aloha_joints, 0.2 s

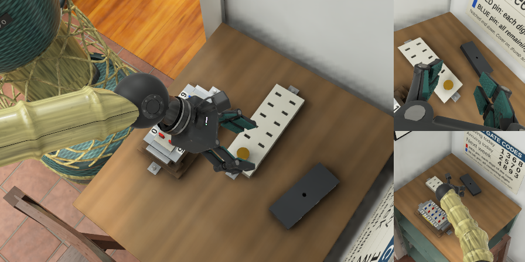R joints 118 13 62 105 73 36 58, 758 220 118, 48 45 -75, 73 -68 6, 72. Torso joints 593. Camera 954 64 858, -34 14 -93, 62 77 -11
[2.060, 0.229, 1.075, 1.827, 1.275, 0.635, 1.017, 0.64, 0.593]

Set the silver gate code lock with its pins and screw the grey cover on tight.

[2.029, 0.201, 1.073, 1.679, 1.554, 0.557, 0.604, 0.64, 0.592]
